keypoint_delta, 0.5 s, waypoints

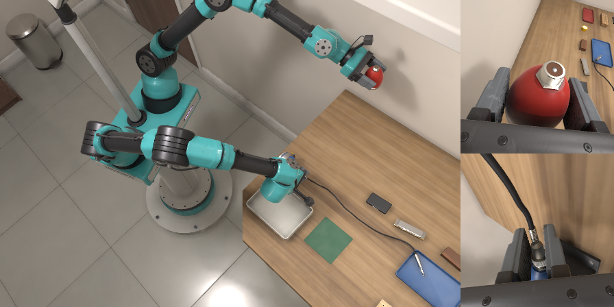R 45 1334 611, 49 69 53, -49 73 -48, 18. L 296 1068 811, 75 35 -56, -60 1 -80, 60. Camera 1396, -14 87 47, 99 16 0

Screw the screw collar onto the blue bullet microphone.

R537468538419588421429544431 L500500499505499509493499493
